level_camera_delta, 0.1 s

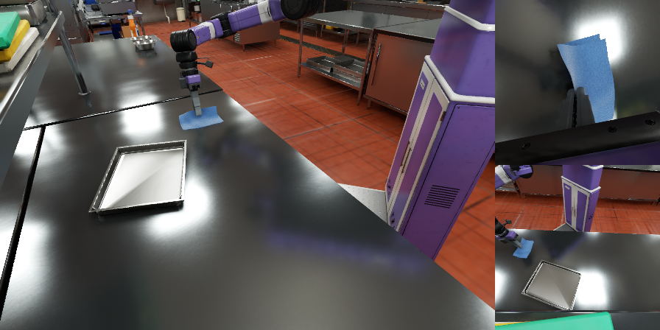R -215 460 1040, 9 98 -19, 40 -21 -89, 2. Camera 1083, -2 57 82, 100 4 0

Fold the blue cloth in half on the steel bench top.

R493514516500500501525
